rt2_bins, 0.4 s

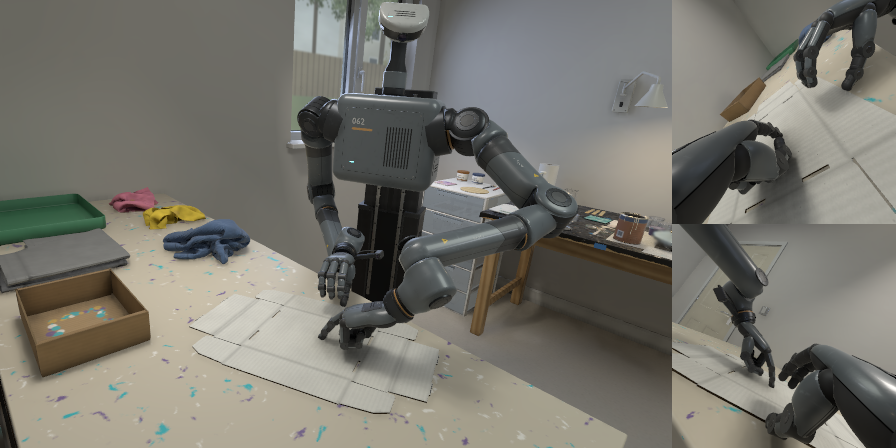R 389 16 34, 67 23 -70, 73 -2 69, 47, tips 18 17 123, 27 81 124, 6 81 125, -16 81 121. L 522 99 -1, 3 -13 -99, -15 98 -14, 0, tips 35 -77 94, 30 -116 118, 6 -40 65, -13 -38 60. Base. Camera 1173 293 482, -89 -34 -31, -38 92 7

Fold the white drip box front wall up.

0 131 128 128 128 127 128 103 127 124 128 128 128 128 128 128 128 128 128 128 128 128 128 128 128 128 255 128 128 128 128 130 129 128 128 128 128 128 128 128 128 128
